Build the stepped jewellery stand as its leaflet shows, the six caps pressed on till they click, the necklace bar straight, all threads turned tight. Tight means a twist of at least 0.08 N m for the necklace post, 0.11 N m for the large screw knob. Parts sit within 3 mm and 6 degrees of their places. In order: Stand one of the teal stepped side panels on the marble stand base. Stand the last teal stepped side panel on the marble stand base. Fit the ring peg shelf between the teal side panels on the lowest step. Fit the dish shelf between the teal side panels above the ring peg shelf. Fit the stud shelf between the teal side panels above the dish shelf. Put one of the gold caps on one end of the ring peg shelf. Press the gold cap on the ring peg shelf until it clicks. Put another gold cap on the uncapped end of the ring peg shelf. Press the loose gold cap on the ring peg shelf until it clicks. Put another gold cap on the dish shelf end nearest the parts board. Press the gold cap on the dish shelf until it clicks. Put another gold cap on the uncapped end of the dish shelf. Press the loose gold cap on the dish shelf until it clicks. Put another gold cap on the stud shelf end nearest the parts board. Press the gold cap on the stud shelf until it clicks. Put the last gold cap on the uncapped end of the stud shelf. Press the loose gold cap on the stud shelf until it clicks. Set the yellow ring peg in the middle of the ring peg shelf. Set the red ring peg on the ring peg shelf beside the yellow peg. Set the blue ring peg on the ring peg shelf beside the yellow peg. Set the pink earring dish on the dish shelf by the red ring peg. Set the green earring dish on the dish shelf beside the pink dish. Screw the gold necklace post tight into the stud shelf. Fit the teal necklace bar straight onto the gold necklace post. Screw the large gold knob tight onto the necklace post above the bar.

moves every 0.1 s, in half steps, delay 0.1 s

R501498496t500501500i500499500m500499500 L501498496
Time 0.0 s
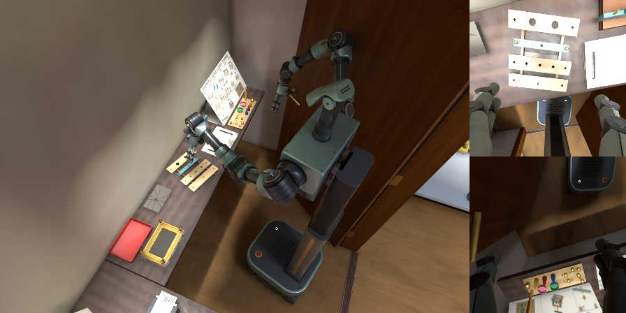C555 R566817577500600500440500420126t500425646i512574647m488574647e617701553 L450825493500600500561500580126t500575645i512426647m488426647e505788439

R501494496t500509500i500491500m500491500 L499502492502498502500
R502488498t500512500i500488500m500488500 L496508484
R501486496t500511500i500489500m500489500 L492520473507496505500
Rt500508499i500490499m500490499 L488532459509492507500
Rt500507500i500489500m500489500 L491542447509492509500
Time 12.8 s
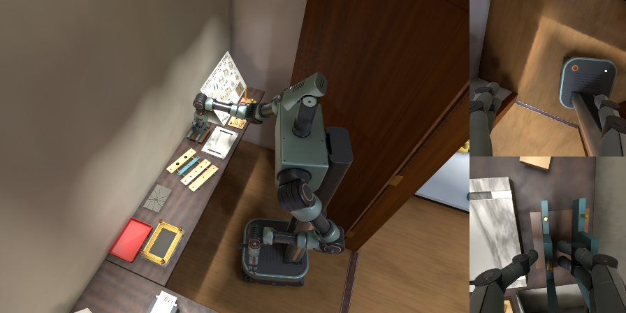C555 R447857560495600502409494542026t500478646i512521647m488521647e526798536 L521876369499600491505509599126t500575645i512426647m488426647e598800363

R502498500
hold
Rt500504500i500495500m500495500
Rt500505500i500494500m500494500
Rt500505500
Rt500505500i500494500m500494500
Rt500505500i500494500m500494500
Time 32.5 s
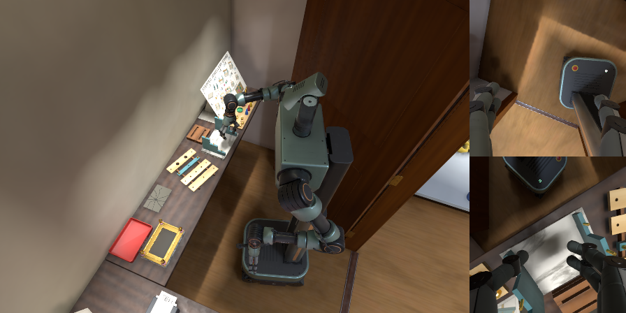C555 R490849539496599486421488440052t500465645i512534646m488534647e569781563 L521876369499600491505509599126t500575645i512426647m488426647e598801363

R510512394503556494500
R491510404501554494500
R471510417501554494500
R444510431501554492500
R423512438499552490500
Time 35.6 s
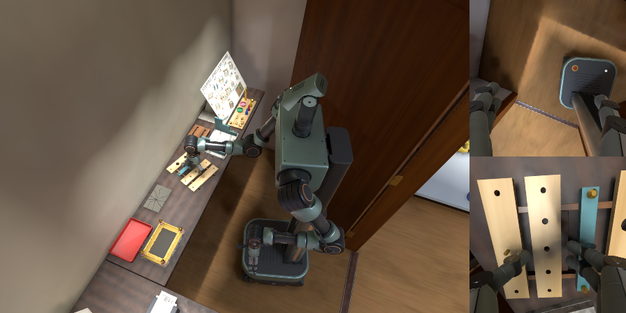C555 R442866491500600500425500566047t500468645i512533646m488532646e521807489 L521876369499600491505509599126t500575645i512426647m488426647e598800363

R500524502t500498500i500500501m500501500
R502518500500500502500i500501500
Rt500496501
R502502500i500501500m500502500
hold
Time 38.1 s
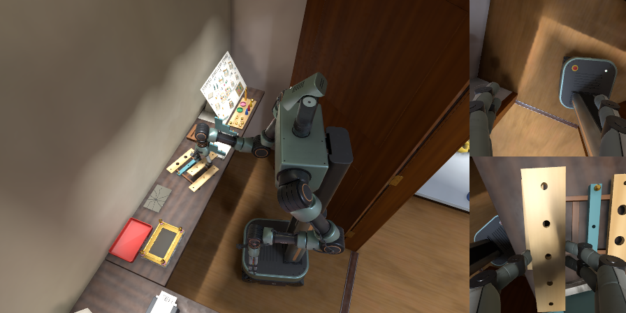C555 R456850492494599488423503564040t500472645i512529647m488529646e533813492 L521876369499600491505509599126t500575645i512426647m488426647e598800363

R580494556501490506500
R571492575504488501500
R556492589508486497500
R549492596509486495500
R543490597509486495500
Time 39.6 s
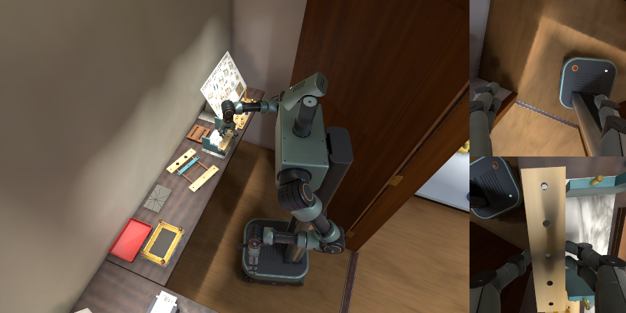C555 R488853541500600500409500541040t500472645i512529647m488529646e567796551 L521876369499600491505509599126t500575645i512426647m488426647e598801363

R502502500
hold
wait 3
R500498498
R497498496
hold
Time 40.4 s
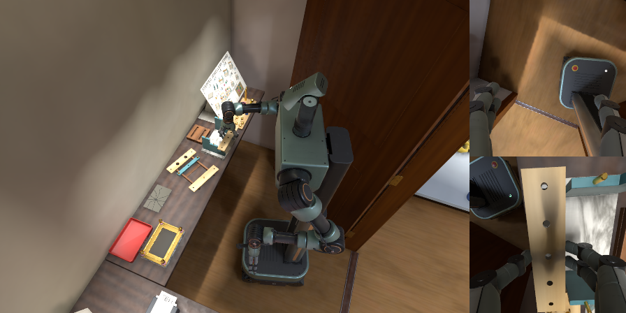C555 R488854541500600500409500541040t500472645i512529647m488529646e567797549 L521876369499600491505509599126t500575645i512426647m488426647e598801363

hold
hold
R500506500500498502500
R498514502503498504500
R498518502
R500514498
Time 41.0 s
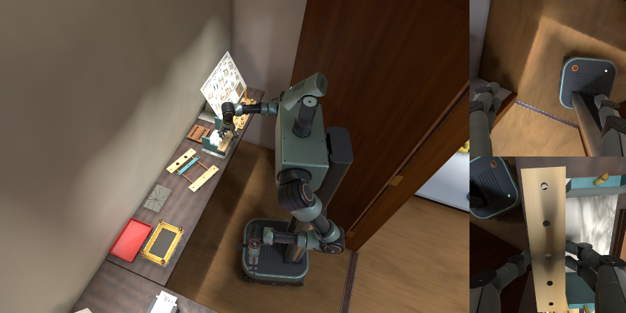C555 R488856541499600500409499540040t500472645i512529647m488529646e567798548 L521876369499600491505509599126t500575645i512426647m488426647e598801363

R500510498
R500510498
hold
hold
hold
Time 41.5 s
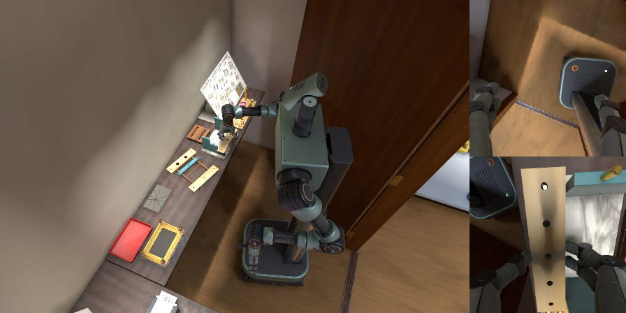C555 R487859541498600501409498540040t500472645i512529647m488529646e567800546 L521876369499600491505509599126t500575645i512426647m488426647e598801363

R502504500
R502512500
R502514500
R502510498
hold
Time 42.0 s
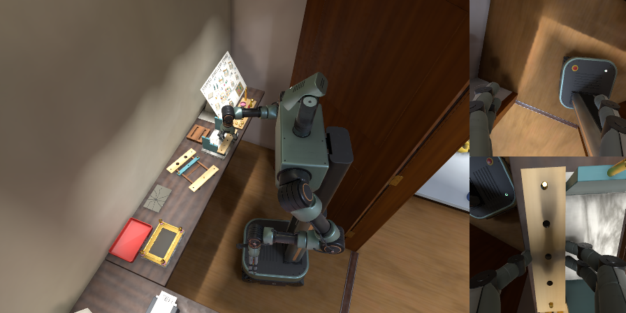C555 R487862541498600501409498540040t500472645i512529647m488529646e568801544 L521876369499600491505509599126t500575645i512426647m488426647e598801363

hold
R500500500
Rt500521493m500481494
Rt500516495i500485496m500485496
Rt500506499i500495499m500495499
Rt500499500i500501500m500501500
Rt500498500i500502500m500502500
Rt500497500i500503500m500504500
Rt500497500i500504500m500504500
Rt500496500i500504500m500504500
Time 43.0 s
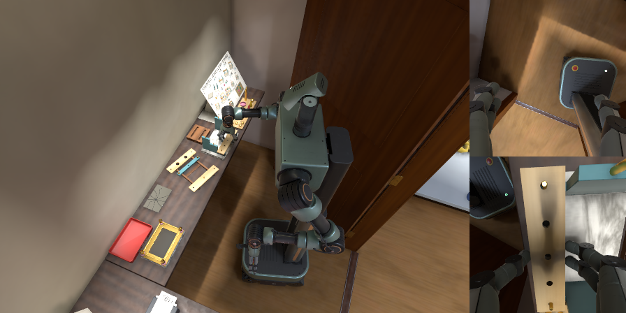C555 R487862541498600501409498540046t500468645i512531647m488532646e567801544 L521876369499600491505509599126t500575645i512426647m488426647e598801363

Rm500502500
hold
hold
R502496498
R502484498
R500470500
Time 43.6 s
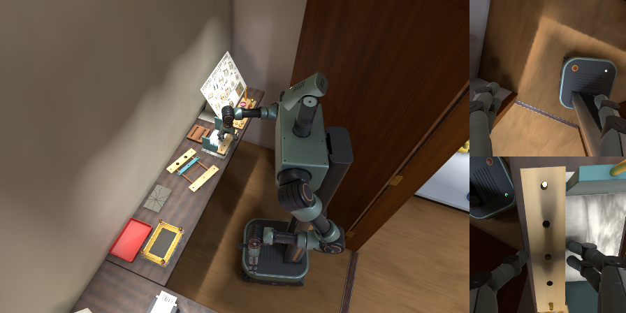C555 R487862541498600501409498540052t500465645i512535647m488534646e567801544 L521876369499600491505509599126t500575645i512426647m488426647e598801363

R492452503
R481438509500502500500
R464436515498504500500
R446442519498506498500
R431450513498506498500
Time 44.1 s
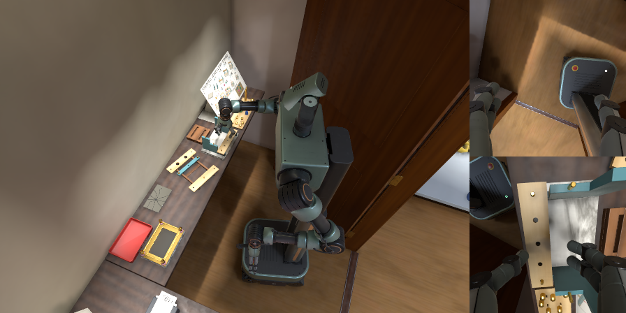C555 R482848544498600500409498542052t500465645i512535647m488534646e563797550 L521876369499600491505509599126t500575645i512426647m488426647e598801363

R423460500500506502500
R418464477499506504500
R415466457499506504500
R420470442499506504500
R425476438499504506500
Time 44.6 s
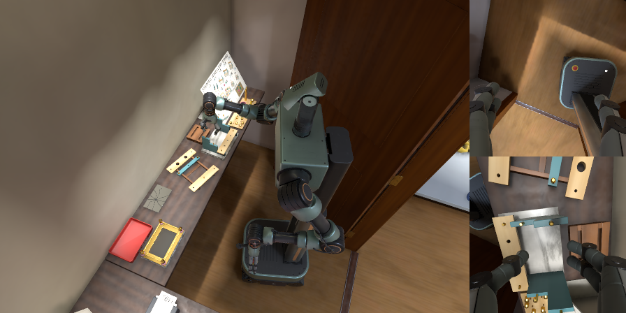C555 R462839541497600498412498547052t500465645i512535647m488534646e540803539 L521876369499600491505509599126t500575645i512426647m488426647e598801363

R431490439499504506500
R438504444499504504500
R452526458500502500500
R465546468502502498500
R479566483503502495500
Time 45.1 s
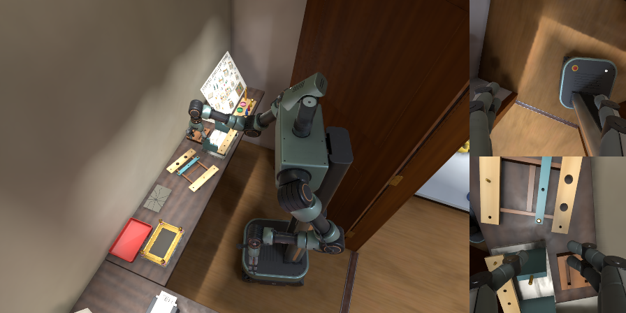C555 R443840525495600497414497550052t500465645i512535647m488534646e523805520 L521876369499600491505509599126t500575645i512426647m488426647e598800363

R491574491503500494500
R499566496503500494500
R502544498503500495500
R502520500
hold
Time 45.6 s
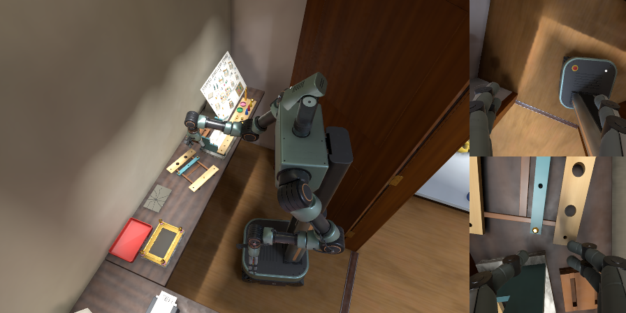C555 R441856523500600500414501550052t500465645i512535647m488534646e519805513 L521876369499600491505509599126t500575645i512426647m488426647e598800363

hold
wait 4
R502498502
hold
hold
hold
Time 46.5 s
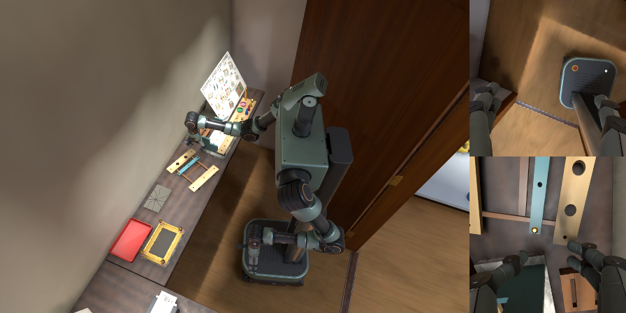C555 R441856524500600500414500550052t500465645i512535647m488534646e519805513 L521876369499600491505509599126t500575645i512426647m488426647e598800363

B502503498
B507512493
B514524485
B521537477
B526545472
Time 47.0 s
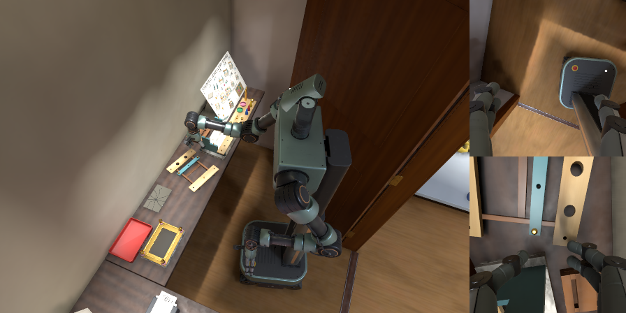C555 R440856523500600499415500553052t500465645i512535647m488534646e518805509 L515876365499600490508510599126t500575645i512426647m488426647e593800358

B529551468
B530552467
B529550468
B526544472
B521536478
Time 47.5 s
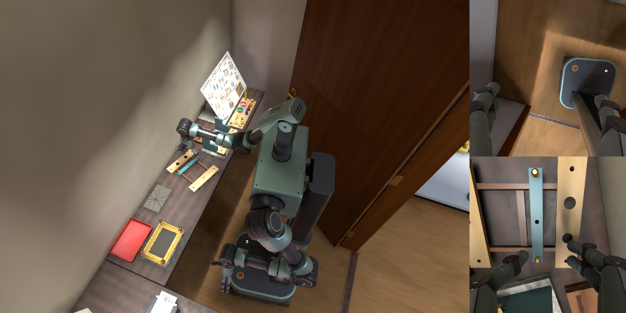C555 R432856511500600500422500562052t500465645i512535647m488534646e509805491 L488876346498600491519509598126t500575645i512426647m488426647e567801332

B515525484
B506511492
hold
hold
hold
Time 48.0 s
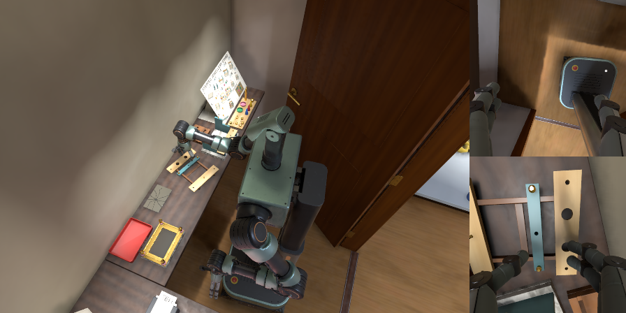C555 R429856508500600500424500565052t500465645i512535647m488534646e505805483 L479876341498600491523509597126t500575645i512426647m488426647e554800322

hold
hold
hold
hold
hold
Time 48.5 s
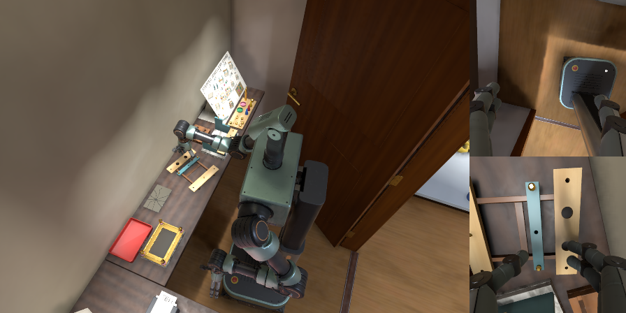C555 R429856508500600500424500565052t500465645i512535647m488534646e505805484 L479876342498600491523509597126t500575645i512426647m488426647e554801322

hold
hold
R484502502
R468506504
R457512508
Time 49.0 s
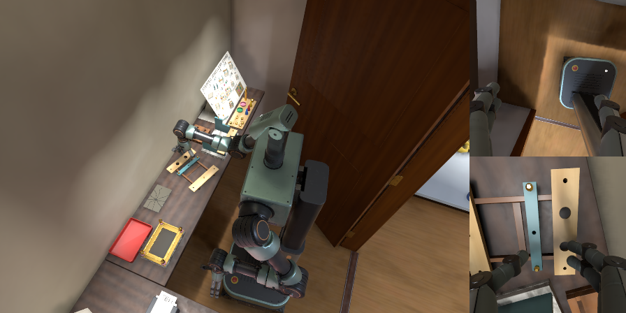C555 R427857509500600500424500565052t500465645i512535647m488534646e503804484 L480876342498600491523509597126t500575645i512426647m488426647e554800322

R455518510
R469516506
R484512502
R498514500
R502516500
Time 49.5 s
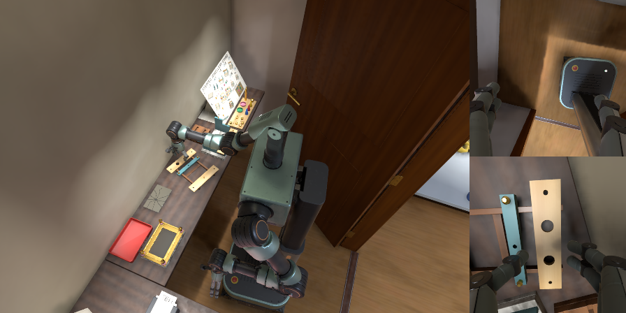C555 R419861511501600500424501565052t500465645i512535647m488534646e494797484 L479876342498600491523509597126t500575645i512426647m488426647e554800322

R502510500
hold
hold
hold
R502516500
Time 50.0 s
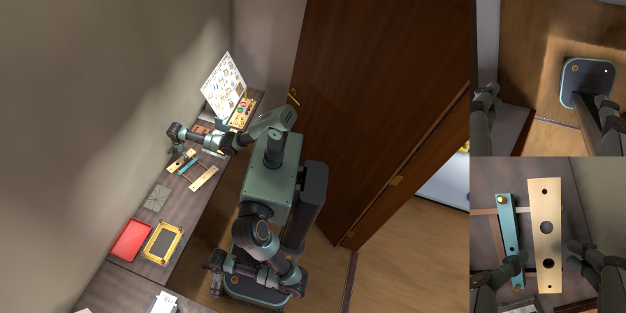C555 R419864511500600500424500565052t500465645i512535647m488534646e493797484 L480876342498600491523509597126t500575645i512426647m488426647e554800322

R502534500500500502500
R502536498
R502528498
R502516500
hold
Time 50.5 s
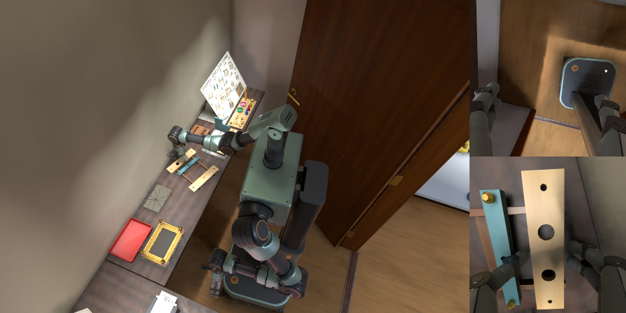C555 R419871511500600500424500565052t500465645i512535647m488534646e492796483 L480876342498600491523509597126t500575645i512426647m488426647e554800322

hold
hold
Rt500504500i500496500m500496500
Rt500505500i500495500m500495500
Ri500495500
Rt500505500i500495500m500495500
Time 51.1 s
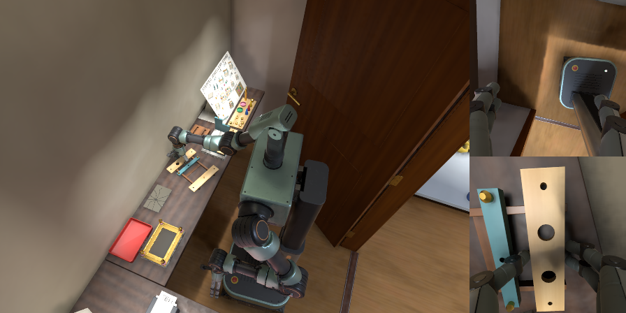C555 R419872511500600500424500565047t500467645i512532647m488532647e492796483 L480876342498600491523509597126t500575645i512426647m488426647e554800322

Rt500502500i500495500m500495500
Rt500503499i500497499m500498499
Rt500512497i500492498m500492498
Rt500520494i500486496m500486496
R502496498t500523493i500484496m500484496
R502482498i500483496m500483496
R502466500
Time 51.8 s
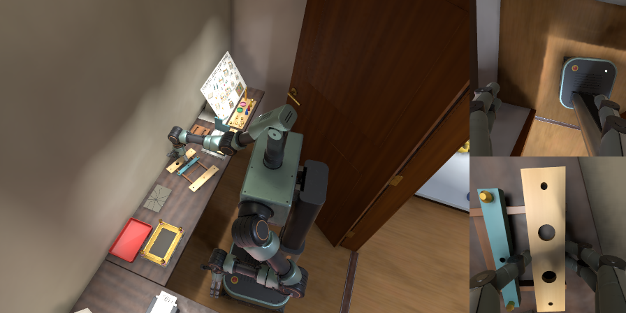C555 R419871511500600500424500565040t500471645i512529646m488529646e492796483 L480876342498600491523509597126t500575645i512426647m488426647e554800322

R502446500i500482495
R504432499
R502422500
R502424500
R504424501
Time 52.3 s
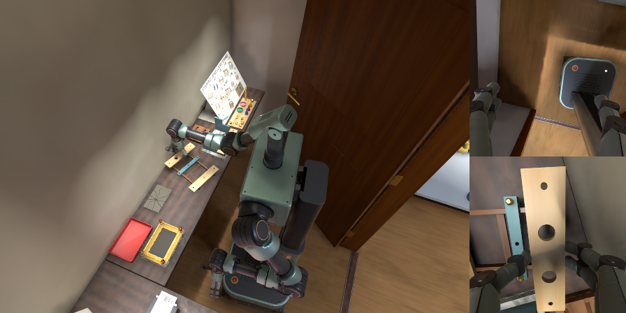C555 R419855511499600500424499565040t500471645i512529646m488529646e494798484 L480876342498600491523509597126t500575645i512426647m488426647e554800322

R508420503
R519424509500498500500
R533430520500496500500
R553448531500492498500
R570464541500490498500
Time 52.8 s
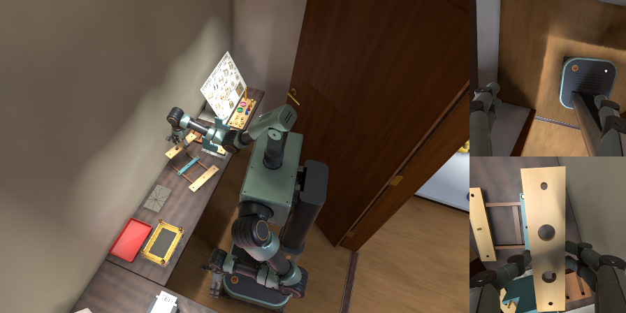C555 R424836514499600500423499564040t500471645i512529646m488529646e497798488 L480876342498600491523509597126t500575645i512426647m488426647e554800322

R581484550500488500500
R590496554498488500500
R594502556498486498500
R592502554500486498500
R592504554500488500500
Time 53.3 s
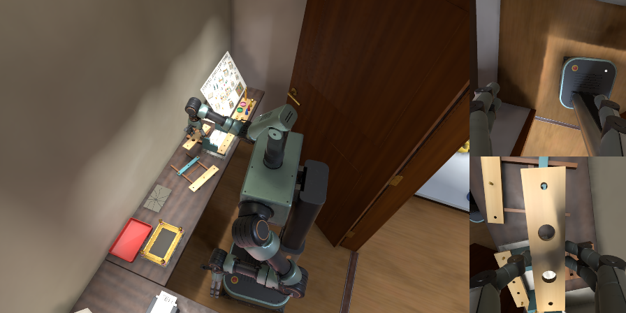C555 R447834527499600500416499554040t500471645i512529646m488529646e517800504 L480876342498600491523509597126t500575645i512426647m488426647e554800322

R592504556500488500500
R592506556500486500500
R590508552500486500500
R576516542500490500500
R561524534500492500500
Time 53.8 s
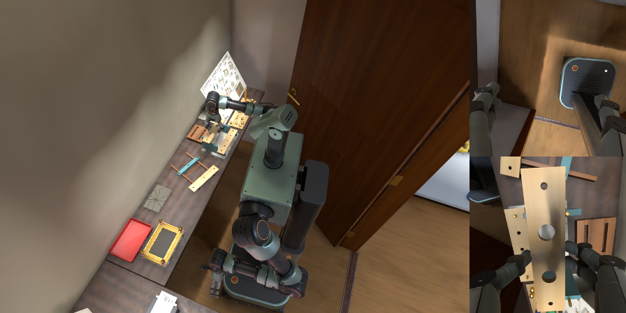C555 R470836542499600501410499544040t500471645i512529646m488529646e545787523 L480876342498600491523509597126t500575645i512426647m488426647e554801322

R535524519
R515522508500498500500
R504522499
R502520498
R502510498
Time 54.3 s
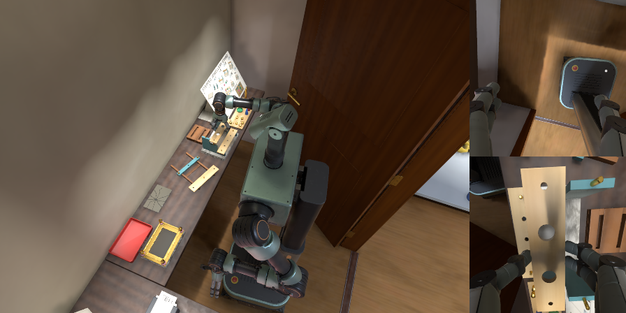C555 R477843546499600500409499541040t500471645i512529646m488529646e554779527 L480876342498600491523509597126t500575645i512426647m488426647e554801322

R500502498500500500500
hold
hold
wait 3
R501496496
hold
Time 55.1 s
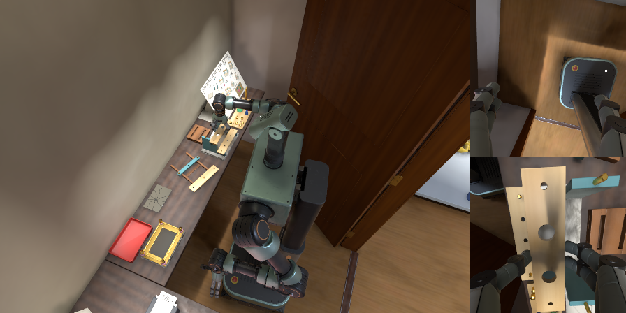C555 R477844546499600500409499541040t500471645i512529646m488529646e554781526 L480876342498600491523509597126t500575645i512426647m488426647e554801322

hold
hold
R496506501
R494514503500498500500
R496516501
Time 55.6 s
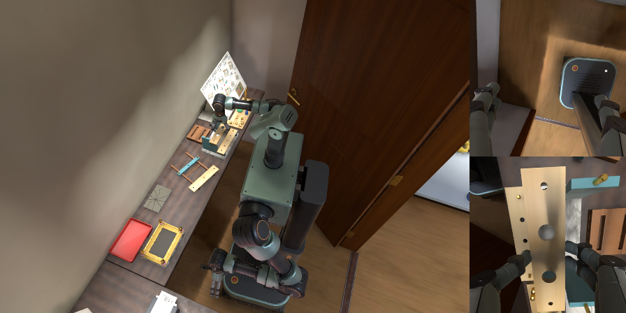C555 R476845546499600500409499541040t500471645i512529646m488529646e554782526 L480876342498600491523509597126t500575645i512426647m488426647e554801322

R498514500
R500510500
R500508498
R502504498
hold
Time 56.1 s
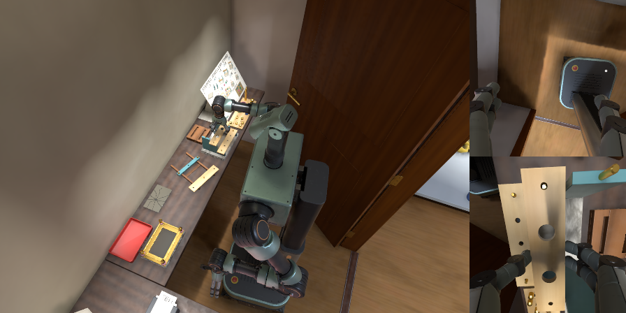C555 R476849546499600500408499540040t500471645i512529646m488529646e552785523 L480876342498600491523509597126t500575645i512426647m488426647e554801322

hold
hold
R502504498
R500512498
R500512498
R499508496
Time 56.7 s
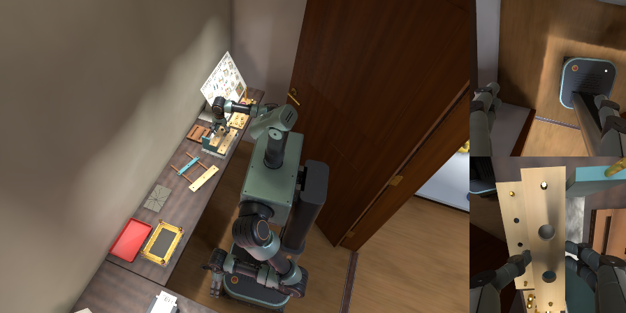C555 R476851546499600500408499540040t500471645i512529646m488529646e552787522 L480876342498600491523509597126t500575645i512426647m488426647e554801322

R502504498
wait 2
Rt500516495i500487497m500487497
Rt500506499i500495499m500495499
Rt500499500i500501500m500501500
Rt500498500i500502500m500502500
Rt500497500i500503500m500503500
Rt500496500i500504500m500504500
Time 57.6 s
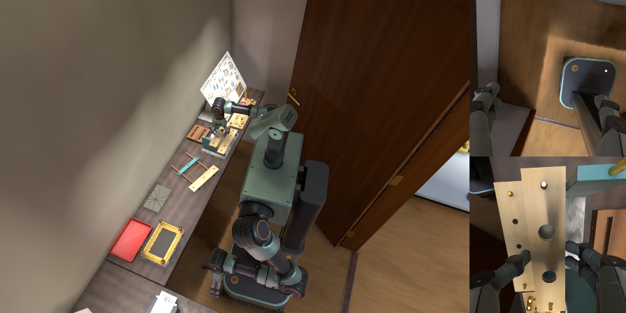C555 R476852546499600500408499540044t500469645i512531647m488531646e551787522 L480876342498600491523509597126t500575645i512426647m488426647e554801322

Rt500495500i500504500m500504500
hold
R500494498t500498500
R500482498
R501466496
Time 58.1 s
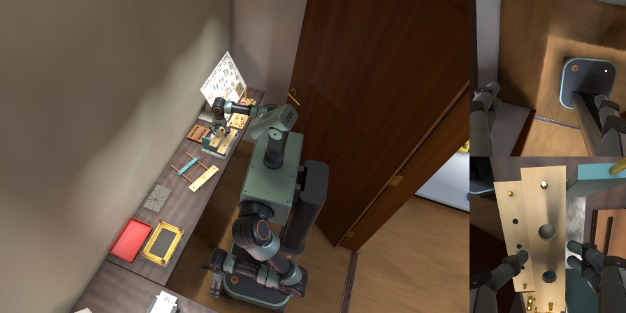C555 R476852546499600500408499540053t500464645i512535646m488535646e551788522 L480876342498600491523509597126t500575645i512426647m488426647e554801322

R505446491
R506434485500502500500
R510442472
R514464458500504500500
R512492436498508500500
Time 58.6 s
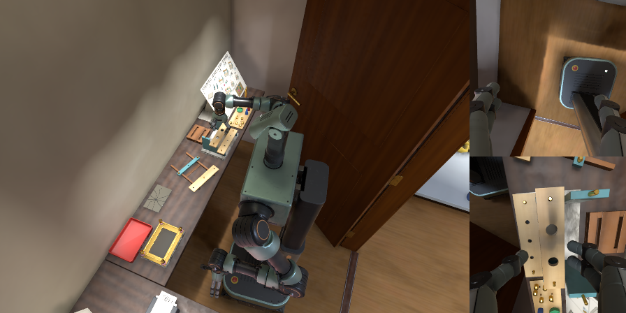C555 R477840543499600501409499541053t500464645i512535646m488535646e555777528 L480876342498600491523509597126t500575645i512426647m488426647e554801322

R503510417498510500500
R485522405500510500500
R470528397500512498500
R458528397500514498500
R452528396500514500500
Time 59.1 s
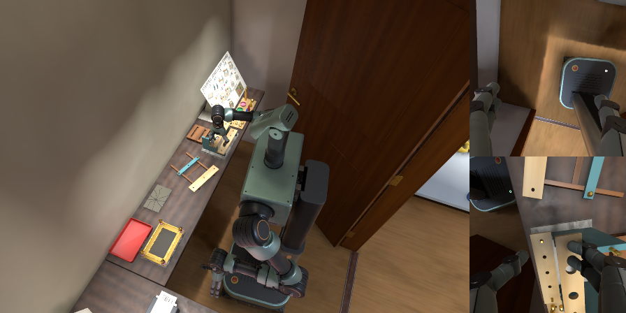C555 R474843519500600500413500550053t500464645i512535646m488535646e554791518 L480876342498600491523509597126t500575645i512426647m488426647e554801322

R450528396500514500500
R452528396500514500500
R454528397500514500500
R454530401500514500500
R460536415500512500500
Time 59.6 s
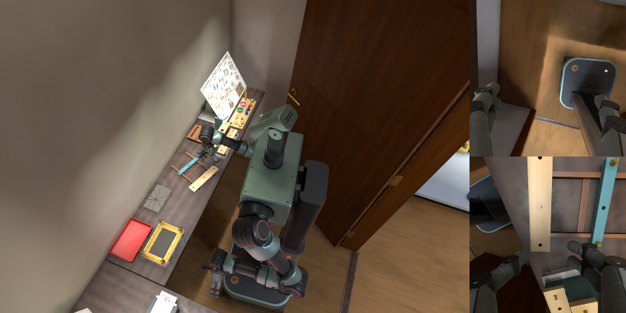C555 R462850495500600500420500560053t500464645i512535646m488535646e537815481 L480876342498600491523509597126t500575645i512426647m488426647e554801322

R469542432502508500500
R480540456502506500500
R491530481
R499526494
R502522500
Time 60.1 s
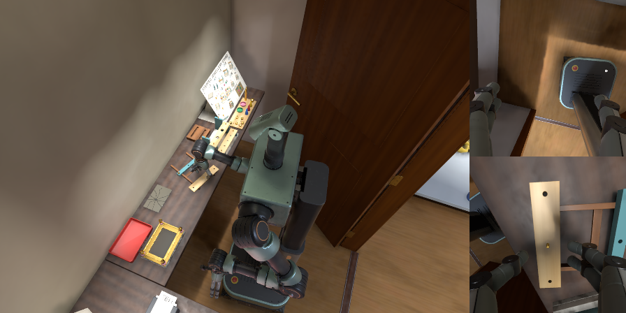C555 R454861480501600500425500566053t500464645i512535646m488535646e529817459 L480876342498600491523509597126t500575645i512426647m488426647e554801322

R502512502
hold
hold
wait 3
R502500502
hold
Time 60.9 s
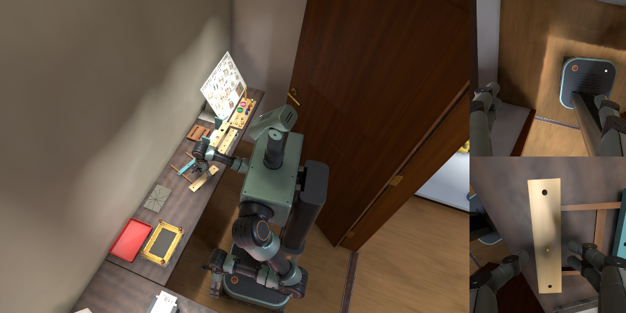C555 R454863480500600500425500566053t500464645i512535646m488535646e530817459 L480876342498600491523509597126t500575645i512426647m488426647e554801322

hold
hold
R504518499
R504536499498500500500
R502538500
